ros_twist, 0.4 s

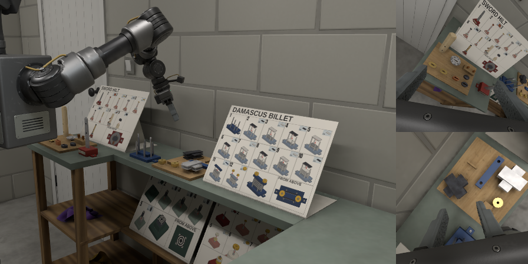R 603 -304 1017, 27 -31 -91, -78 -63 -1, 47. L 351 426 1175, 73 -23 -64, 2 -93 36, 110. Base. Camera -618 -1226 1306, 81 54 -23, 56 -83 1

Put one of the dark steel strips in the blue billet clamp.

right_twist: {linear: {x: 0.024, y: -0.018, z: -0.029}, angular: {x: 0.09, y: 0.04, z: -0.70}}
right_gripper: {position: 0.047}
left_twist: {linear: {x: 0.000, y: 0.000, z: 0.000}, angular: {x: 0.00, y: 0.00, z: 0.00}}
left_gripper: {position: 0.110}
cmd_vel: {linear: {x: 0.000, y: 0.000}, angular: {z: 0.000}}
